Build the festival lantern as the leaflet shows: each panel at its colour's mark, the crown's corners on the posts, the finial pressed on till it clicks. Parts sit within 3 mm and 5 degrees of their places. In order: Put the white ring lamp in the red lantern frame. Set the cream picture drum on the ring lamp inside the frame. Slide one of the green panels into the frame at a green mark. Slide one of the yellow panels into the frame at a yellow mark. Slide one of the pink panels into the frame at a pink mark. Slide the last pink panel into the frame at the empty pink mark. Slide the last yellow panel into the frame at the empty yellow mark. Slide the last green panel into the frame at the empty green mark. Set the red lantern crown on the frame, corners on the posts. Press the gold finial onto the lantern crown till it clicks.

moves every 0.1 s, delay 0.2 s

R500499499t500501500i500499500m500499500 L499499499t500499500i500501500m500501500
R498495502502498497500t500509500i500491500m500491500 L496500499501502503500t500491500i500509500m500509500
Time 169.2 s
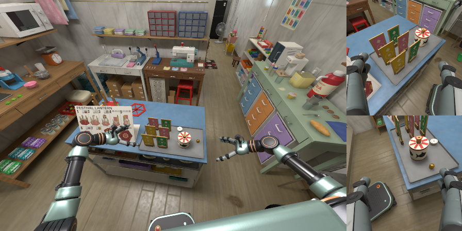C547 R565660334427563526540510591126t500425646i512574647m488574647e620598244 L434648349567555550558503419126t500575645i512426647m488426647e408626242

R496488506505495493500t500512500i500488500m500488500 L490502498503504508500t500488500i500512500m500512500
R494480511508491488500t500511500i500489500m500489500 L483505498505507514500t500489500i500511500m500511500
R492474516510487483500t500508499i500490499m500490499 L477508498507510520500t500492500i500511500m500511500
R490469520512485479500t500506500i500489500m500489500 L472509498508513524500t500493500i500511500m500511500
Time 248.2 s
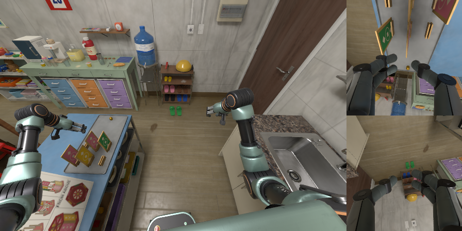C547 R553621366492587549401487508026t500478646i512521646m488521647e576621279 L359646354511594534401510506026t500522645i512479646m488479646e387603263

L501507499
L501502499
hold
hold
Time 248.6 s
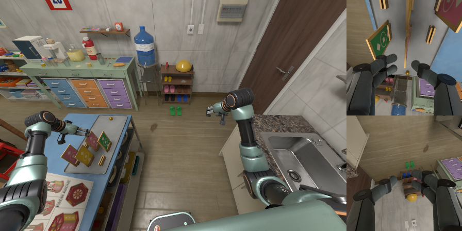C547 R553621366492587549401487508026t500478646i512521646m488521647e576621279 L359653354511594534401509506026t500522645i512479646m488479646e388604263

L501507499t500496500i500504500m500504500
L502516500500500501500
L502520500i500504500
L501519499i500502500m500501500
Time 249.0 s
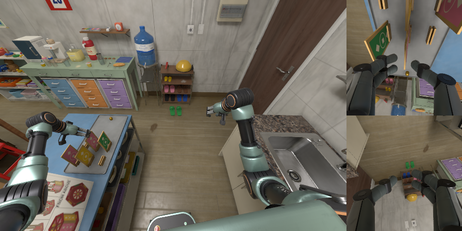C547 R553621366492587549401487508026t500478646i512521646m488521647e576621279 L359657355510594534401509506021t500519645i512481646m488482646e389605263

L501516499t500490497i500508498m500507498
L501511499t500498500i500502500m500502500
L501505498t500491497i500507498m500507498
Lt500504502i500498501m500498501
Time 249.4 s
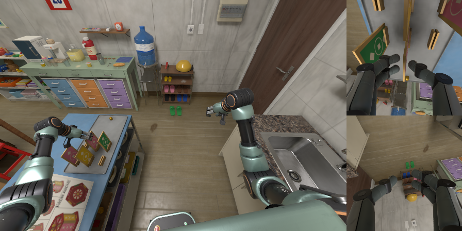C547 R553621366492587549401487508026t500478646i512521646m488521647e576621279 L360664355510594534401509506010t500513644i512486646m488486645e390606264

hold
Lt500501502i500501501m500500501
Lt500497501i500503501m500503501
Lt500496500i500504500
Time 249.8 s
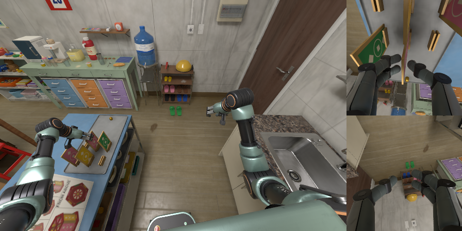C547 R553621366492587549401487508026t500478646i512521646m488521647e576621279 L360665355510594534401508506013t500515645i512486646m488485646e391606264

Lt500495500i500505500m500504500
Lt500495500i500505500m500505500
Lt500495500i500505500m500505500
Lt500501500i500501500m500505500
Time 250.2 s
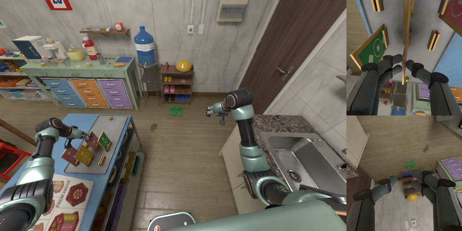C547 R553621366492587549401487508026t500478646i512521646m488521647e576621279 L360665355510594534401508506002t500510646i512491647m488490647e391606264

Lt500493497i500505498m500504498
Lt500481490i500514493m500513493
Lt500471482i500522488m500520489
Lt500470480i500524486m500522487
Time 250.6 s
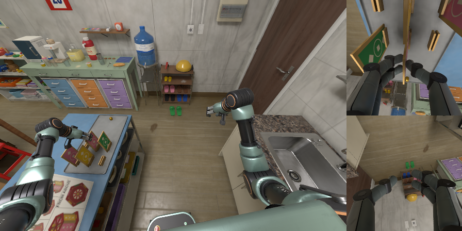C547 R553621366492587549401487508026t500478646i512521646m488521647e576621279 L360665354510594534401508506000t500509645i512492647m488492646e390606264

L501499499i500525486m500523487
hold
hold
hold
hold
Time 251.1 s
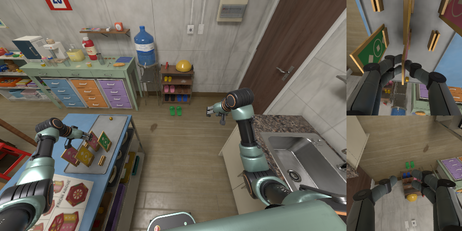C547 R553621366492587549401487508026t500478646i512521646m488521647e576621279 L360665355510594534401508506000t500507645i512493646m488493646e391606264

hold
L500498500
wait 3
L501489498
L501478498
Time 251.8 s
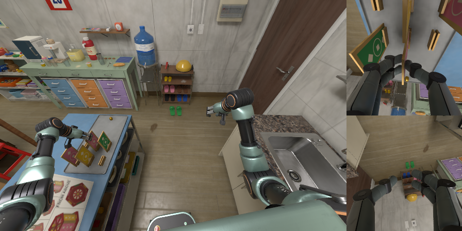C547 R553621366492587549401487508026t500478646i512521646m488521647e576621279 L359665355510594534401508506000t500507645i512493646m488493646e391606264

L500465498501500500500
L498459495502501501500
L492456485504503503500
L487459476507506504500
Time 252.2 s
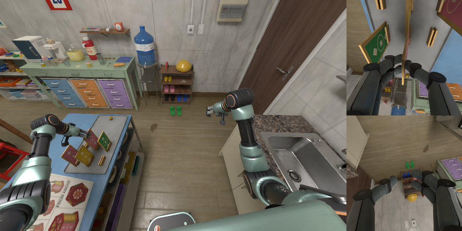C547 R553621366492587549401487508026t500478646i512521646m488521647e576621279 L359654355510593535401508506000t500507644i512493646m488493646e387605261

L483460469507508504500
L482462467505509503500
L481463468501509500500
L481464470499509497500
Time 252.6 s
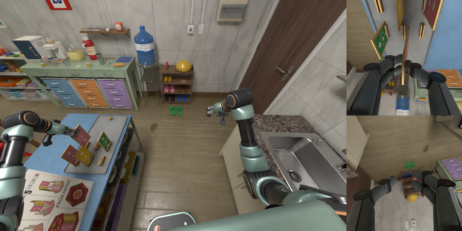C547 R553621366492587549401487508026t500478646i512521646m488521647e576621279 L353637345508591541401501515000t500507644i512493646m488493646e374600245

L483466472498508495500
L486471475497507495500
L489478481498505496500
L493485487499504497500
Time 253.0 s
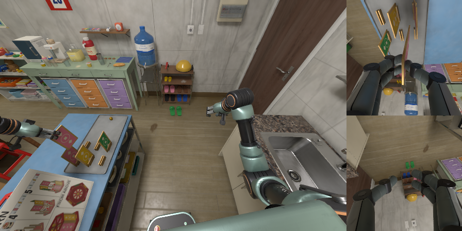C547 R553621367492587549401487508026t500478646i512521646m488521647e576621279 L346623332516591539404505527000t500507644i512493646m488493646e365587238

L497492492
hold
hold
hold
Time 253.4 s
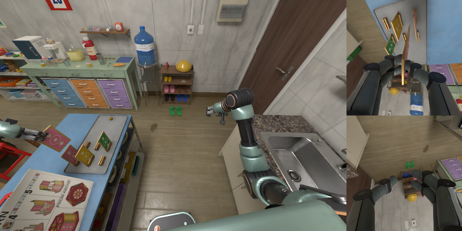C547 R553621367492587549401487508026t500478646i512521646m488521647e576621279 L343618328521591537406509532000t500507644i512493646m488493646e364584237

hold
Lt500472482
B494502504
B484506512
B472511521
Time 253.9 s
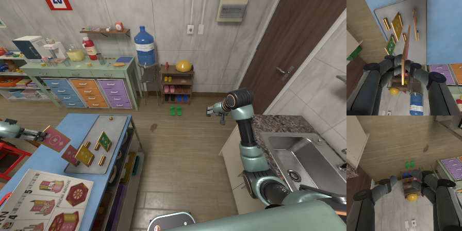C547 R553621366492587549401487508026t500478646i512521646m488521647e576621278 L343618328521591536406509532000t500507644i512493646m488493646e363584236

B461515529
B451518536
B444520542
B441521545
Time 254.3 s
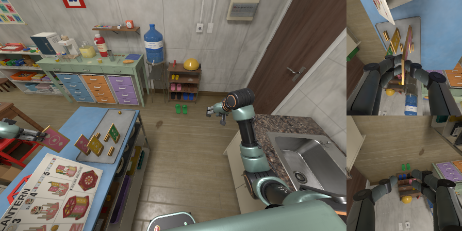C547 R553621365492587549401487508026t500478646i512521646m488521647e576621277 L343618327521591536406509532000t500507645i512493646m488493646e363583234

B438522547
B438521547
B442520544
B446519540
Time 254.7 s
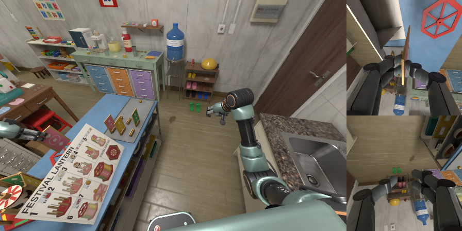C547 R553621366493587549401487508026t500478646i512521646m488521647e577621279 L343618328521591536406509532000t500507645i512493646m488493646e364584236

B454516535
B462513529
B474510521
B485506512
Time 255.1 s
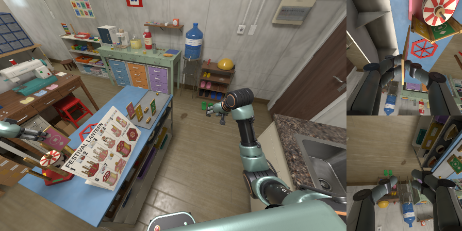C547 R554620368493587550401487508026t500478646i512521646m488521647e577621281 L343618329521591537406509532000t500507645i512493646m488493646e365584239

hold
hold
hold
hold
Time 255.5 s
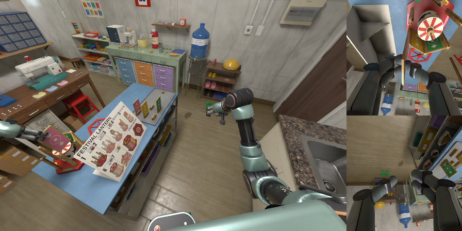C547 R553621367492587549401487508026t500478646i512521646m488521647e576621279 L343618328521591536406509532000t500507645i512493646m488493646e364584237

hold
hold
hold
hold
